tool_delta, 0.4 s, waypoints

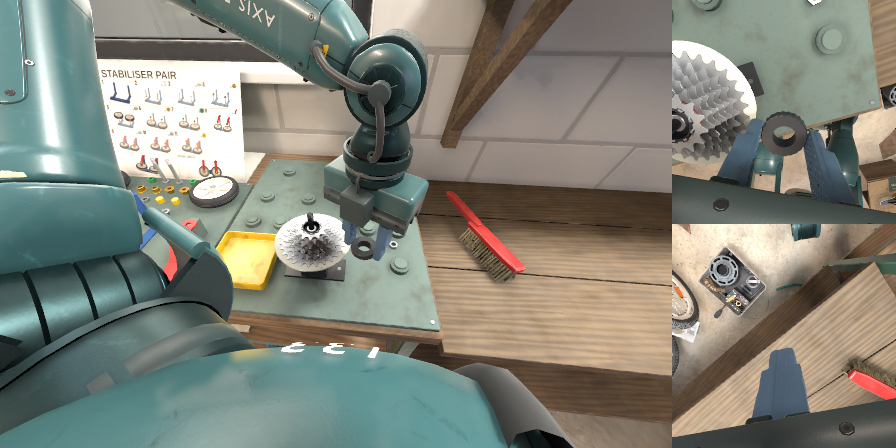R 406 196 49, 0 100 0, -84 0 55, 0. L 42 255 215, 0 100 0, 81 0 -59, 39. Base. Head 33 45. Camera 390, 0 71 71, 100 0 0

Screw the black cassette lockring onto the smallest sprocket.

R500500500 L497474470500500449489 B500500500 E499500
